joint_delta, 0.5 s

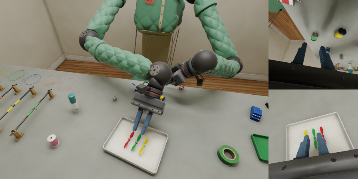R joints 69 9 -72 76 -161 83 74, 1009 95 63, 74 -16 -65, -21 -98 0, 20. L joints 39 35 -29 106 -90 99 124, 720 153 59, -19 -63 -75, 96 -29 0, 34. Torso joints 590. Camera 1293 150 524, -71 -19 -68, -26 97 0

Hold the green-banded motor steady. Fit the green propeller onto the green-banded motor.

R535501418458546445547500 L481491487499477481490500
